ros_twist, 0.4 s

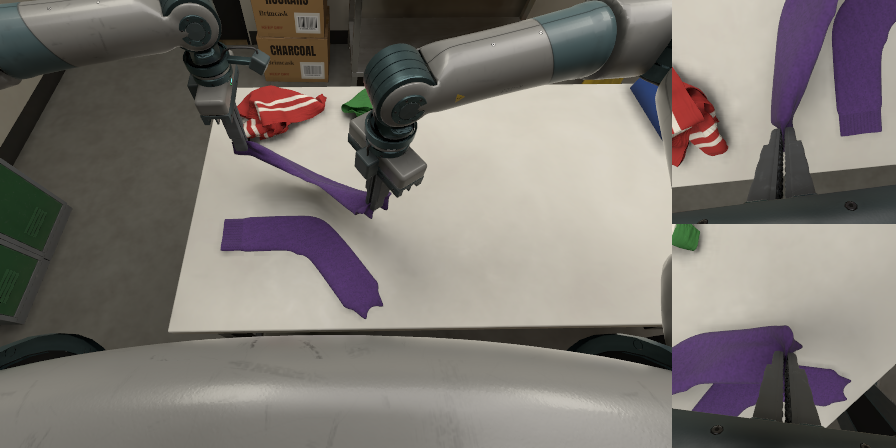R 430 -72 943, 1 0 -100, -83 -55 -1, 4. L 572 201 942, 1 0 -100, -100 -4 -1, 4. Base. Head 0 63. Camera 119 1 1458, 45 0 -89, 0 -100 0

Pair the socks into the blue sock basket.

right_twist: {linear: {x: -0.058, y: -0.031, z: -0.003}, angular: {x: 0.00, y: 0.00, z: 0.00}}
right_gripper: {position: 0.005}
left_twist: {linear: {x: -0.083, y: -0.017, z: -0.005}, angular: {x: 0.00, y: 0.00, z: 0.00}}
left_gripper: {position: 0.002}
cmd_vel: {linear: {x: 0.000, y: 0.000}, angular: {z: 0.000}}
head: {pan: 0.00, tilt: 0.00}
